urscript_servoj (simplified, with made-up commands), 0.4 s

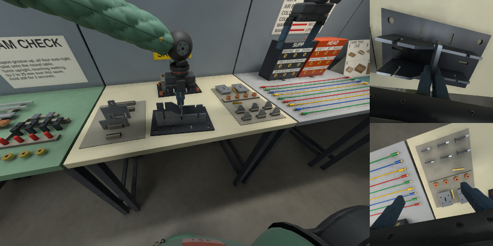R joints 153 68 -131 102 -66 104 -151, 643 -534 290, 0 0 -100, 0 100 0, 110. L joints 129 19 -116 115 -59 67 78, 598 -69 99, -1 0 -100, -4 -100 0, 6. Torso joints 477. Camera 144 -17 389, 73 -11 -67, -16 -99 0
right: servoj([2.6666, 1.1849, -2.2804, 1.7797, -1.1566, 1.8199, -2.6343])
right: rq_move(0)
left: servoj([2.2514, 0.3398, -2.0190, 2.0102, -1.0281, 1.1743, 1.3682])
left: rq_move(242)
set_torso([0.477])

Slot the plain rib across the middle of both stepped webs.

right: servoj([2.6655, 1.1848, -2.2808, 1.7787, -1.1567, 1.8191, -2.6352])
left: servoj([2.2437, 0.3392, -2.0258, 2.0150, -1.0421, 1.1610, 1.3722])
left: rq_move(255)
